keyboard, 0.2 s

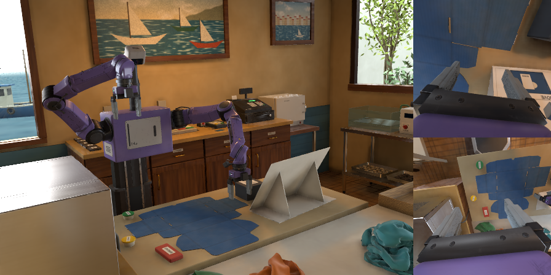R -350 219 1605, 0 100 0, 82 0 57, 94. L 130 636 1705, 0 100 0, 85 0 52, 94. Base. Camera 726, -1 20 98, 100 5 0

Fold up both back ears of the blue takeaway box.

R> d9 f18 s10 x40 L> f4 s1 x40
